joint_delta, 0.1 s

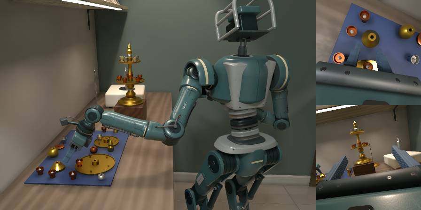R joints 2 24 -53 133 -16 -3 -148, 305 74 212, 46 80 38, 87 -50 1, 110. L joints -51 33 90 84 -131 74 9, -22 803 65, 13 54 -83, 97 -23 1, 38. Torso joints 402. Base. Camera -1004 775 577, 90 -32 -31, -33 -94 0

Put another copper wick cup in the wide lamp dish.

L505572514346551412365500 B500500500
